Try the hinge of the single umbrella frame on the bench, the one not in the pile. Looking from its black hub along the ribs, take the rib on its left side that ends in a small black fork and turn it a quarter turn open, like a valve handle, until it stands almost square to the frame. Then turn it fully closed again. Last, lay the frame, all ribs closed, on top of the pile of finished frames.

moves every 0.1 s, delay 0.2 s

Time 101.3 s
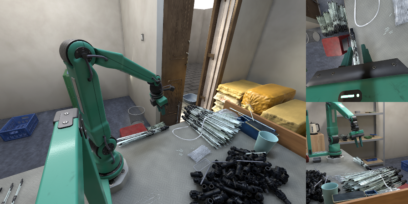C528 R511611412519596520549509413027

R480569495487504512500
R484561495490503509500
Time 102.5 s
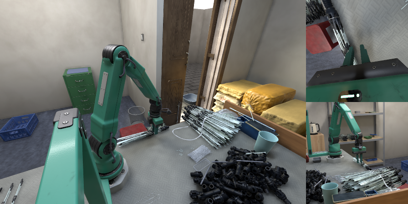C528 R502644410500600500542500409020

R497506503500497500500
R497506503500497500500
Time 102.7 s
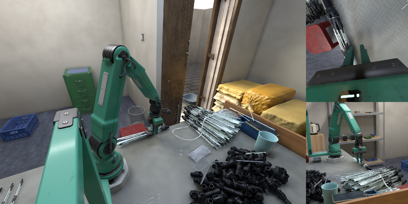C528 R502645410500600500542500409020

R498506502
R498507501
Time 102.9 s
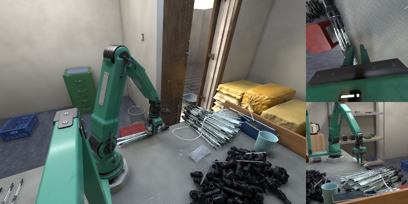C528 R502646411500600500544500410020

R499508500
R500508500
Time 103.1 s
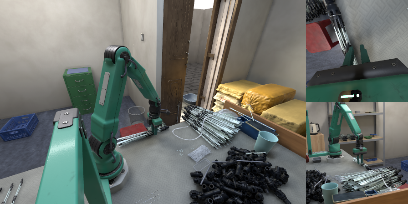C528 R501647411500600500545500411020

R500508500
R500507500
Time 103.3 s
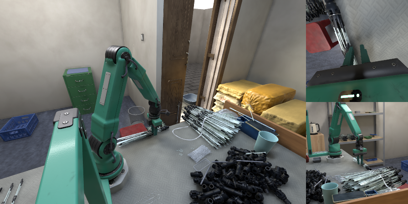C528 R501648411500600500545500411020

R500507500
R500508500
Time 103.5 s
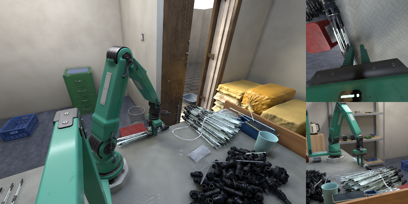C528 R501649411500600500545500411020

R500508500
R500508500
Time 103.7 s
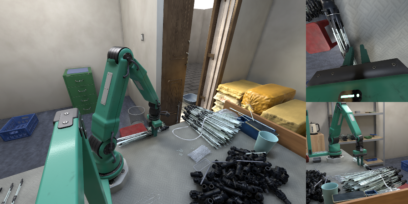C528 R501651411500600500545500411020

R500500500
R500499500
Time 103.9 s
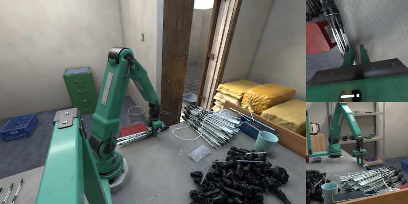C528 R501651411500600500545500411019

hold
hold
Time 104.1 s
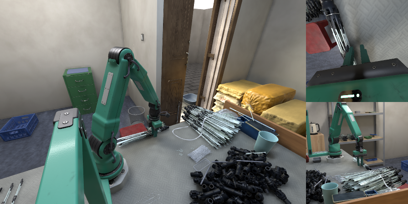C528 R501651411500600500545500411019

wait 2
R502501498500497500500
R504501495500493500500
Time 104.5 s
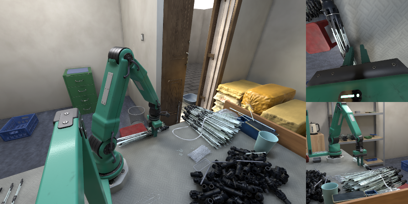C528 R501651411500600500545500411020

R508501492500486500500
R511501490500482500500
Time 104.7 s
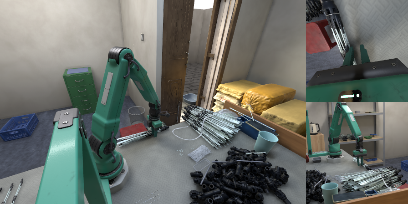C528 R501651411500600500546500411020

R513501489500479500500
R514500489500479500500
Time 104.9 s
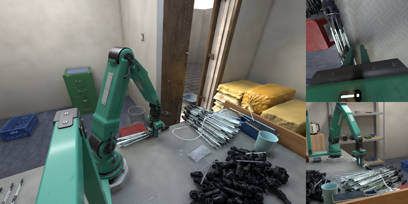C528 R503651409500600500553500415020

R512500491500482500500
R509499494500486500500
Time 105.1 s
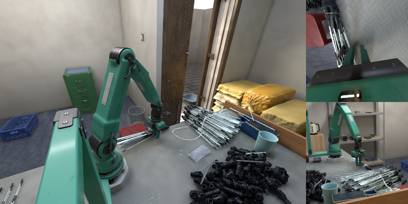C528 R505651407500600500563500422020

R505497497
R501494501500496500500
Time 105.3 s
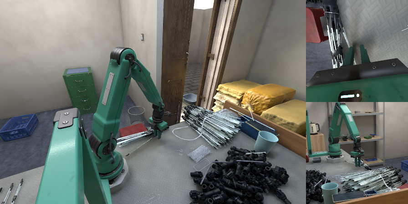C528 R507651406500600500570500429020

R493494507
R487495512
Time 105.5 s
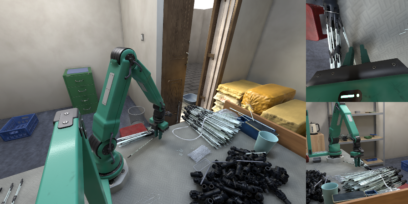C528 R508651406500600500574500432020

R487498511
R492499507
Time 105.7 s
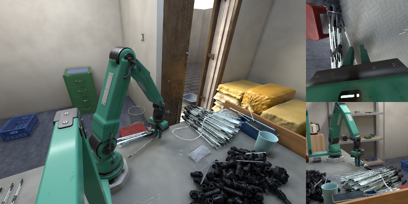C528 R507650407500600500574500433020

hold
R499500501
